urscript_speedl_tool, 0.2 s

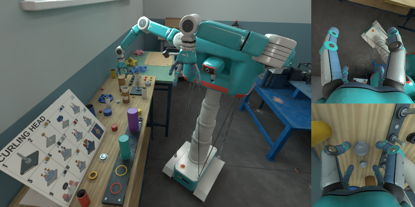R -281 606 1309, 1 100 -2, 66 -2 -75, 77, tips 0 -45 123, 45 0 123, 0 46 123, -45 0 123. L 132 307 648, 0 100 0, -77 0 63, 126, tips 0 73 123, 73 0 123, 0 -73 123, -73 0 123. Base. Camera 663, 1 57 82, 100 -2 0

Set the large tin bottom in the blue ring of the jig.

speedl(in_tool([-0.001, -0.001, 0.028, 0.00, 0.00, 0.00]), a=5) # right
rq_move(101) # right
set_thumb([0.000, 0.000, 0.000]) # right
set_index([0.000, 0.000, 0.000]) # right
set_middle([0.000, 0.000, 0.000]) # right
set_ring([0.000, 0.000, 0.000]) # right
speedl(in_tool([0.000, 0.000, 0.000, 0.00, 0.00, 0.00]), a=5) # left
rq_move(0) # left
set_thumb([0.000, 0.000, 0.000]) # left
set_index([0.000, 0.000, 0.000]) # left
set_middle([0.000, 0.000, 0.000]) # left
set_ring([0.000, 0.000, 0.000]) # left
set_base([0.000, 0.000, 0.00])
